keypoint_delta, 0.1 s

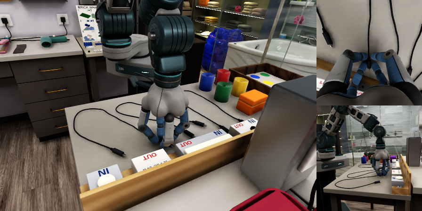R 29 342 392, 0 100 0, 99 0 17, 23, tips 0 -19 158, 20 0 158, 0 22 158, -22 0 158. Base. Camera 360, 3 53 85, 100 -5 0

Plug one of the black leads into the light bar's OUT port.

R500501500507500501493500499t500503500i497500500m500495500r505500500 B500500500
